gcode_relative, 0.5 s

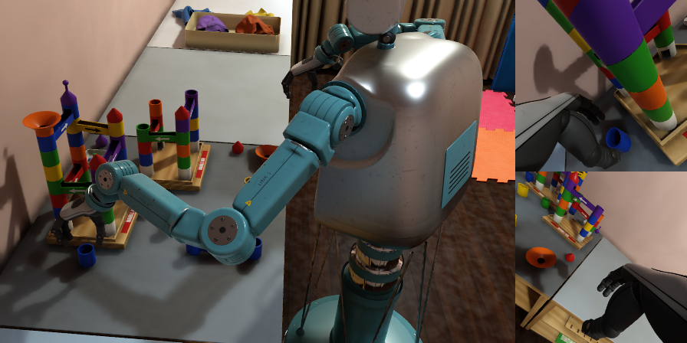R 460 -251 899, 0 0 -100, 87 50 0, 57, tips 15 11 124, 21 82 126, 4 83 126. L 485 576 821, 0 0 -100, -82 -57 0, 57, tips 15 -11 124, 22 -83 126, 4 -83 125. Base. Camera -381 1066 1663, 50 -66 -57, -78 -63 4

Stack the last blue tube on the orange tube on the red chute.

T1 G91 G1 X0.0 Y0.0 Z0.0 A0.0 B0.0 C0.0 S57.2
T2 G91 G1 X-0.7 Y1.0 Z-30.9 A0.0 B0.0 C0.0 S44.0
T2 M100 (thumb) 0.0 -8.2 0.1
T2 M100 (index) 0.0 7.5 0.0
T2 M100 (middle) 0.4 6.8 0.1
